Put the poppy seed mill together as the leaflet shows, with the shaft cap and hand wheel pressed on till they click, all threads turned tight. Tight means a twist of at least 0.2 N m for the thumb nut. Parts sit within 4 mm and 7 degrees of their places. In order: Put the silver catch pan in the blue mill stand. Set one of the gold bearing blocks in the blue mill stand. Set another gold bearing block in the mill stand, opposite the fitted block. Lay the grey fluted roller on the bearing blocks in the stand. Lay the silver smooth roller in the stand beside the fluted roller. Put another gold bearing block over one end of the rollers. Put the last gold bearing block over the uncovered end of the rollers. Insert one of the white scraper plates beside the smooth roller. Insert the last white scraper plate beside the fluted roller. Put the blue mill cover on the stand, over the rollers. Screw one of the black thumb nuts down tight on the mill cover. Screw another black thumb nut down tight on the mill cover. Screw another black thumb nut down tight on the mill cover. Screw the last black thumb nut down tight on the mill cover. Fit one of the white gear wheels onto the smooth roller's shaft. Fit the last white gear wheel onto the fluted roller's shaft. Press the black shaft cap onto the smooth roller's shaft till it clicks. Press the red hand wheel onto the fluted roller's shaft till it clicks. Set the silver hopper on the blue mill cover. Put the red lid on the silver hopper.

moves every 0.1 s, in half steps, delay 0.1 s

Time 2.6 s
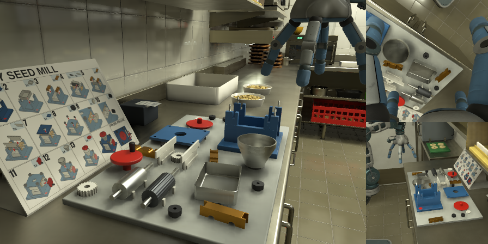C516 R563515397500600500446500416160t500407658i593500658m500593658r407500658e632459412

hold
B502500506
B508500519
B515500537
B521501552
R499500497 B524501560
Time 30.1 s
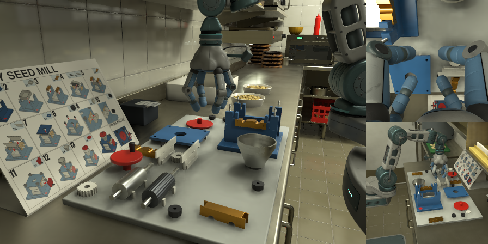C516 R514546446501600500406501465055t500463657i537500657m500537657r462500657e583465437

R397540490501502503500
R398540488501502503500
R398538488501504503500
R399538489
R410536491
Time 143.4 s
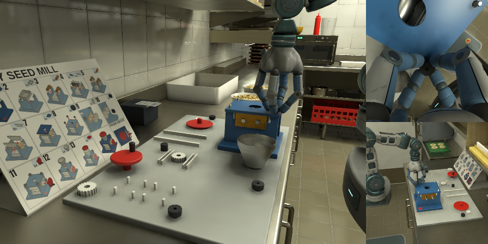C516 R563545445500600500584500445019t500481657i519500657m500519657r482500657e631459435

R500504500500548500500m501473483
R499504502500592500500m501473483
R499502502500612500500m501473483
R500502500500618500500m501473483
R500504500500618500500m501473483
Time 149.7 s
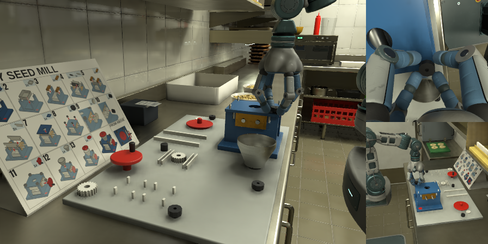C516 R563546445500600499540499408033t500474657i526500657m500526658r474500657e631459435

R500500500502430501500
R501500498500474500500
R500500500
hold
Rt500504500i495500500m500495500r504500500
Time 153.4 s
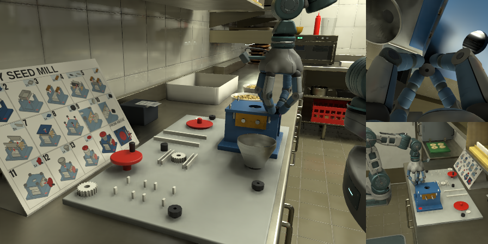C516 R563546445500600500586500552019t500481656i519500657m500519657r481500656e631459434

R500498500500572500500e501500498
Re502500501
R500498500500504500500e502500497
Re502502501
Re502502497
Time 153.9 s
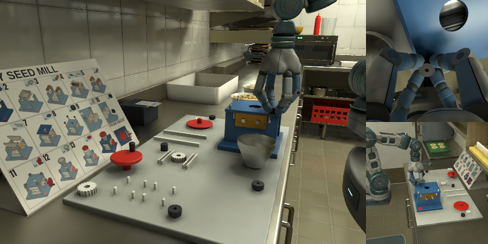C516 R563546445500600500599500511019t500480656i519500657m500519657r481500656e631459434

Re502502501
Re498500496
Re499500497
Re500498500
Re501500498
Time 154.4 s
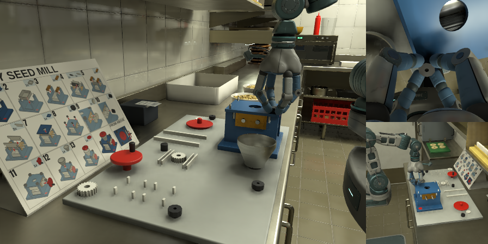C516 R563546445500600500599500511019t500481656i519500657m500519657r481500656e631459434

Rt500515492m501474484r525500485e502502501
Rt500514493i477500487m501477486r522500487e502502497
Rt500515492i475500485m501474484r525500485e502500501
Rm501474485e499500497
Rm501473484e501500503
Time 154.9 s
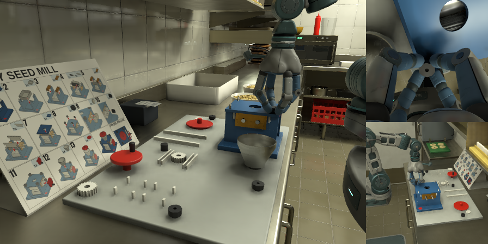C516 R563546445500600500599500511020t500481656i519500657m500519657r481500656e631459434

Rm501474485e501502496
Re500502500
Re501500498
hold
hold
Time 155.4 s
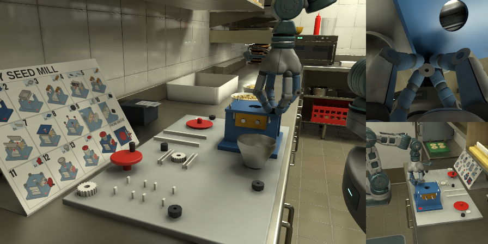C516 R563546445500600500599500511019t500480656i519500657m500519657r481500656e631459434

Rt500511495i481500490m501480489r519500490
Rt500504498i493500497m500493497r507500497
Rt500499500i501500500m500501500r499500500
Rt500497500i503500500m500503500r497500500
Rt500497500i503500500m500503500r497500500
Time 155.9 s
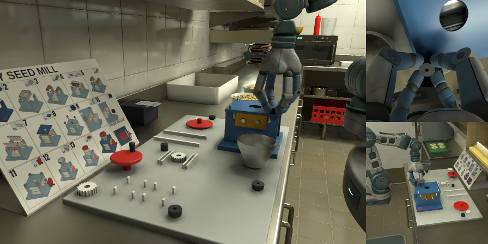C516 R563546445500600500599500511025t500478656i522500657m500521658r478500657e631459434

hold
Ri502500500m500502500
Ri502500500m500503500r498500500
R500500500500492500500t500499501i502500500r498500500
R500500500500452500500t500498501i502500500r498500500
R500500500500406500500
R500500500500384500500
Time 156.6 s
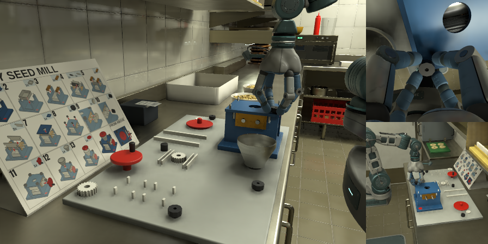C516 R563546445500600500594500535031t500475657i525500657m500525658r475500657e631459434

R500500500500380500500m500501500
R500500500500380500500
R500500500500380500500
R500500500500380500500
R500500500500380500500
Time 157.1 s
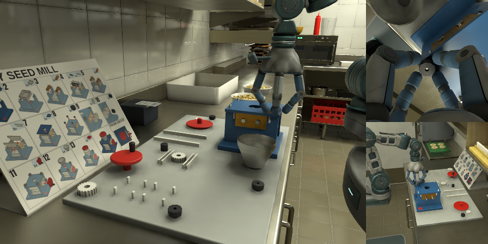C516 R563546445500600500522500598032t500475657i526500657m500526658r475500657e631459434

R500500500500380500500
R500500500500380500500
R500500500501380498500
R500498500501380498500
R498500499500380500500
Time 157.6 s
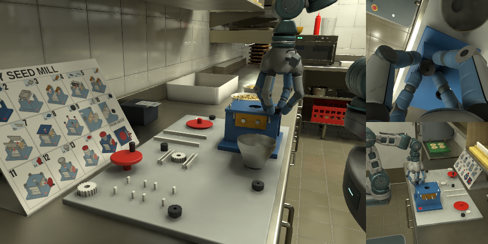C516 R563546445500600500416500554033t500475657i526500657m500526658r475500657e631459434

R500500500500380500500
R500500500500380500500
R500500500500380500500
R500500500500380500500
R500500500502380501500
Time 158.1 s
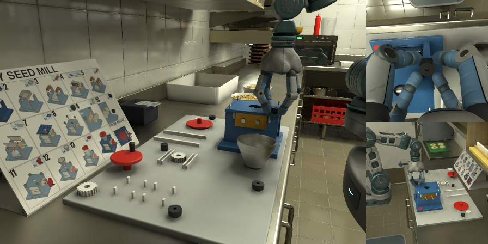C516 R563546445500600499414500449033t500475657i526500657m500526658r475500657e631459434

R500500500502380501500
R500500500500380500500
R500500500501380498500
R500500500500380500500
R501500498500380500500
